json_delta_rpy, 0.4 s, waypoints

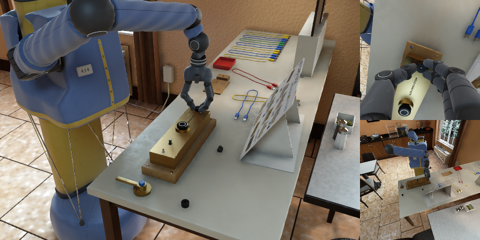R 589 166 107, 0 -1 -100, 84 55 -1, 13, tips 0 -18 177, 15 17 178, -15 17 178. Base. Camera 1393 -814 816, -58 63 -52, 74 67 -1

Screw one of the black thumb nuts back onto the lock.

{"arm": {"position": {"x": 0.7, "y": 0.6, "z": 1.1}, "rotation": {"roll": 0.0, "pitch": 0.0, "yaw": 3.5}, "grip": 0.12, "thumb": {"thumb_x": 0.0, "thumb_y": -3.5, "thumb_z": 0.4}, "index": {"index_x": 0.0, "index_y": 3.3, "index_z": 0.3}, "middle": {"middle_x": 0.0, "middle_y": 3.5, "middle_z": 0.3}}, "base": {"forward": 0.1, "left": 0.0, "turn_left": 0.0}}
